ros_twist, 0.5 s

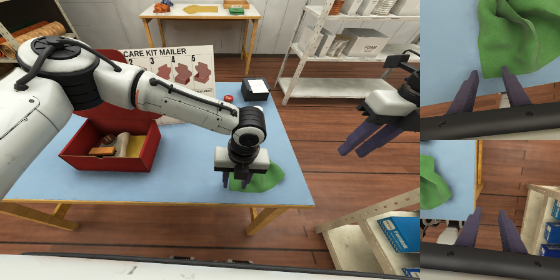R 402 -362 161, 0 0 -100, -5 -100 0, 35. L 355 -64 24, 0 -2 -100, -2 -100 2, 46. Base. Head 3 50. Camera 147 4 492, 64 3 -77, 5 -100 0

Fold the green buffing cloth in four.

right_twist: {linear: {x: 0.000, y: 0.000, z: 0.000}, angular: {x: 0.00, y: 0.00, z: 0.00}}
right_gripper: {position: 0.034}
left_twist: {linear: {x: 0.000, y: 0.000, z: -0.025}, angular: {x: 0.00, y: 0.00, z: 0.00}}
left_gripper: {position: 0.042}
cmd_vel: {linear: {x: 0.000, y: 0.000}, angular: {z: 0.000}}
head: {pan: 0.00, tilt: 0.00}
